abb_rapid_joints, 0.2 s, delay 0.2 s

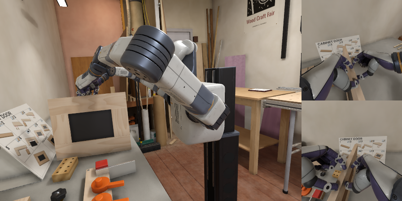R joints 129 48 -107 105 103 -45 75, 560 -79 283, 0 66 -75, 100 0 0, 30, tips 15 16 124, 15 78 125, 6 44 74, -9 40 66, -21 39 59. L joints 130 29 -100 100 96 -51 92, 536 -53 313, 0 -62 -79, -100 0 0, 25, tips 16 -18 124, 16 -74 125, 6 -43 74, -10 -41 65, -21 -39 59. Torso joints 585. Base. Camera 359 720 386, -15 -97 -18, -98 16 -8
T_ROB_R: MoveAbsJ [129.4,48.4,-106.6,105.3,102.7,-45.4,74.7], vmax, fine, tool0;
T_ROB_R: g_MoveTo 30.3;
T_ROB_R: Set_thumb [15.1,15.6,123.7];
T_ROB_R: Set_index [15.2,78.3,125.2];
T_ROB_R: Set_middle [6.2,43.5,74.1];
T_ROB_R: Set_ring [-9.4,39.9,65.8];
T_ROB_R: Set_little [-21.4,39.2,59.4];
T_ROB_L: MoveAbsJ [130.5,28.8,-100.2,100.2,96.5,-51.1,92.4], vmax, fine, tool0;
T_ROB_L: g_MoveTo 25.1;
T_ROB_L: Set_thumb [16.2,-18.5,123.9];
T_ROB_L: Set_index [15.5,-73.7,124.8];
T_ROB_L: Set_middle [6.4,-43.5,73.6];
T_ROB_L: Set_ring [-9.6,-40.6,65.4];
T_ROB_L: Set_little [-21.2,-38.7,59.0];
Set_torso [585.0];
Set_base [0.0,0.0,0.0];

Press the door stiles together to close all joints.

T_ROB_R: MoveAbsJ [127.3,54.9,-105.8,106.2,105.2,-44.8,68.8], vmax, fine, tool0;
T_ROB_R: g_MoveTo 30.4;
T_ROB_R: Set_thumb [15.3,15.4,123.7];
T_ROB_R: Set_index [15.6,77.7,125.2];
T_ROB_R: Set_middle [6.3,43.5,73.9];
T_ROB_R: Set_ring [-9.5,39.8,65.8];
T_ROB_R: Set_little [-21.3,39.2,59.5];
T_ROB_L: MoveAbsJ [131.6,27.8,-100.3,98.7,98.4,-51.9,91.1], vmax, fine, tool0;
T_ROB_L: g_MoveTo 34.7;
T_ROB_L: Set_thumb [14.1,-12.7,124.1];
T_ROB_L: Set_index [14.4,-81.8,125.2];
T_ROB_L: Set_ring [-9.6,-40.7,65.6];
T_ROB_L: Set_little [-21.1,-38.7,59.5];
